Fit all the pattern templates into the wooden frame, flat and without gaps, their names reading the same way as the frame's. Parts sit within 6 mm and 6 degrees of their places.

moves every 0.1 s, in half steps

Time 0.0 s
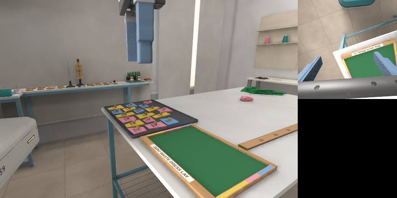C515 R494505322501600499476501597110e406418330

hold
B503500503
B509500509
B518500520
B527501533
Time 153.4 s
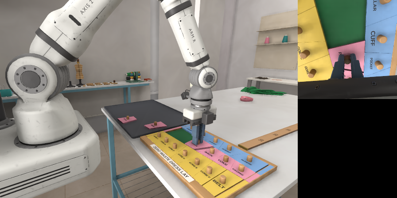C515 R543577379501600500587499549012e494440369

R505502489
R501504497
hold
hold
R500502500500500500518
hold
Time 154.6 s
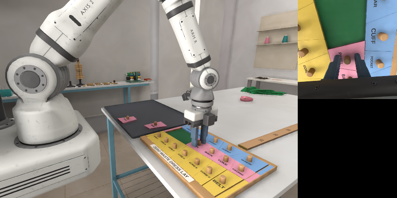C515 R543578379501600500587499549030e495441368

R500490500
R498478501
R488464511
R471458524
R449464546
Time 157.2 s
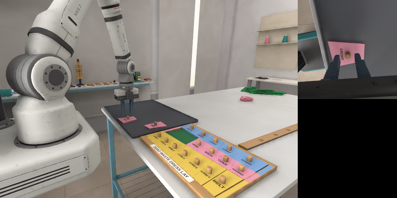C515 R471574443500600501587499549030e454432405

hold
hold
R500510500
R500522500
R501526502
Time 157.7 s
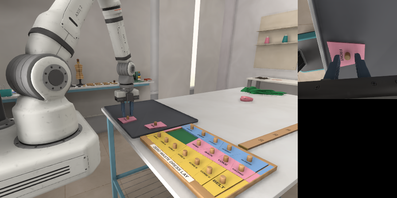C515 R472576443500600501587499549030e455434407

R500522500
R500512500
hold
hold
R500500500500500500470
hold
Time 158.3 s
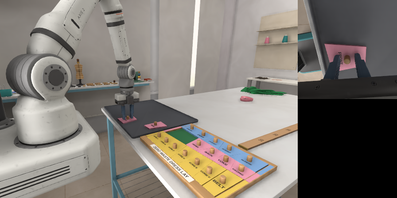C515 R472579443500600501587499549030e456436409

hold
hold
hold
hold
hold
hold
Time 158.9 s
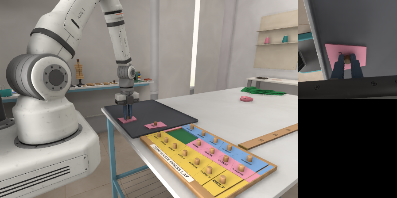C515 R472579443500600501587499549012e456436409

R500490500
R503478498
R511460491
R524448482
R547452462
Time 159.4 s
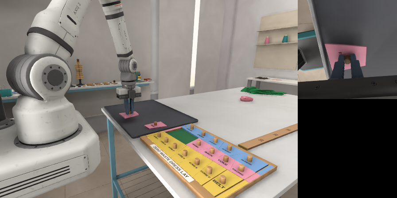C515 R475570440500600502587499549012e454431402

R569464444
R582482436
R586494431
R588500429
R589500431
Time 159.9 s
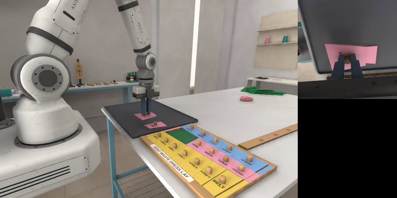C515 R498567422500600502587499549012e463428390

R589500431
R588502429
R588502429
R589502431
R587504432
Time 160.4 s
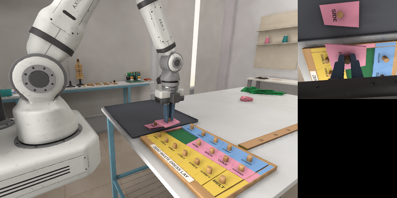C515 R521567404500600501587499549012e475430380

R584510434
R568522447
R548534463
R524534482
R508526494
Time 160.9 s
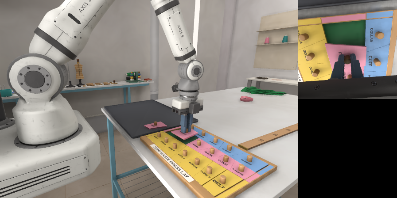C515 R535573393500600501587499549012e487437375

R500512500
R498504501
hold
hold
R500504500
R500510500
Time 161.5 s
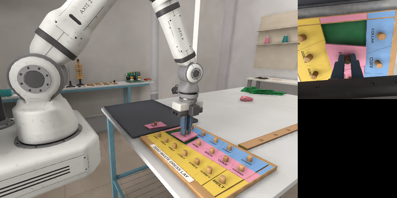C515 R535575393500600501587499549012e489438376

R500512500
R501510497
R503506493
R507504488
R505502489
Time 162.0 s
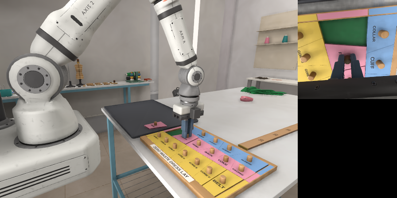C515 R536577392500600501587499549012e491439376

R501504494
hold
hold
R500502500500500500518
hold
hold
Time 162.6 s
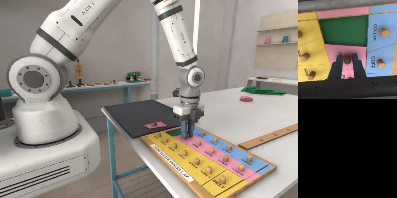C515 R536578391500600501587499549024e491440376

hold
R500498500
hold
hold
hold
R500490500
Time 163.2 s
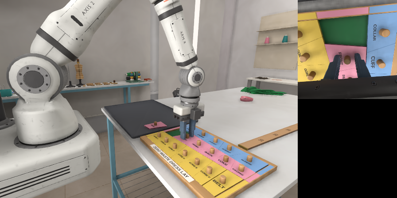C515 R536578391500600501587499549030e491440376

R498480501
R491466511
R478458524
R459464547
R442476565
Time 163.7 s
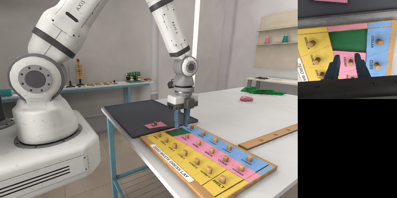C515 R529569399501600501587499549030e483434377

R433488576
R430496578
R429502577
R434506573
R445514561
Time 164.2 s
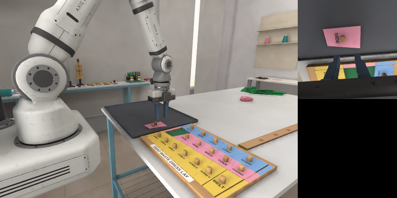C515 R511569419501600501587499549030e473432387

R457520548
R476522528
R489518512
R497510502
R500504500
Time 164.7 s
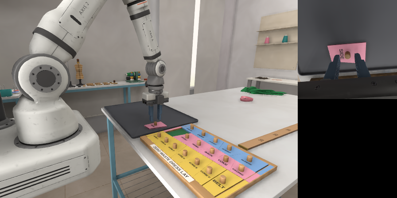C515 R506573424500600501587499549030e473434394

hold
hold
R500510500
R500520500
R501526502
R500522500
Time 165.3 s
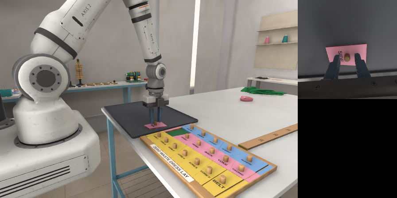C515 R506577424500600501587499549030e475436395

R500512500
R500504500
hold
R499500498500500500470
hold
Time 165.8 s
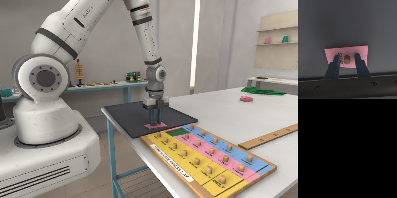C515 R506579424500600501587499549027e476437396

hold
hold
hold
hold
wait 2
R500490500
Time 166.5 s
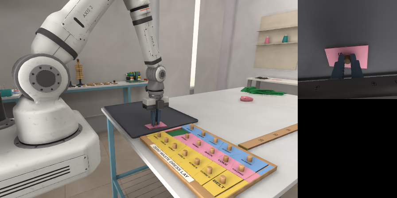C515 R506579424500600501587499549012e476437396

R502478499
R509462492
R521450481
R542452462
R562464442
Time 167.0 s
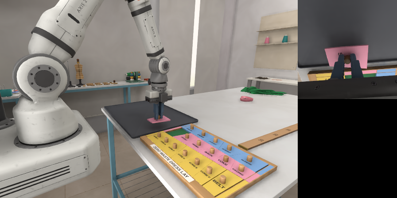C515 R511569420500600501587499549012e473432389

R574486431
R573504432
R559522444
R541534461
R521534481
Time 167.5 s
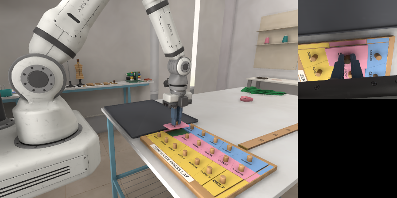C515 R528571404500600501587499549012e483435381

R507524496
R500512500
hold
hold
hold
R499504498
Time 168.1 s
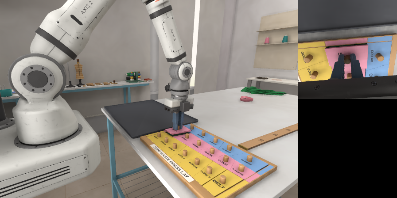C515 R529575404500600501587499549012e485437382

R499508498
R500510500
R500510500
R500510500
R500508500
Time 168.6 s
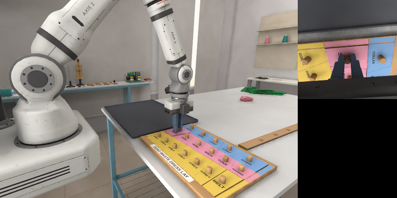C515 R529577404500600501587499549012e487439383

hold
hold
R500500500500500500518
hold
hold
hold
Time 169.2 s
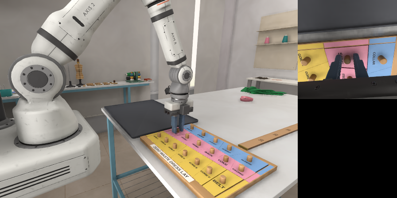C515 R529578404500600501587499549029e487439383

hold
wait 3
R500492500
R500482500
R500464500
R500448500
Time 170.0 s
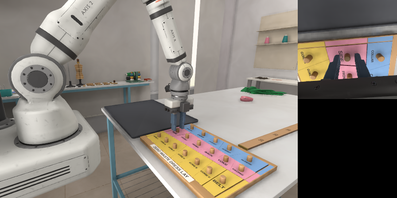C515 R529574404500600501587499549030e485437382

R497428499
R490414499500500500540
R478408500
R468410502
R449430503
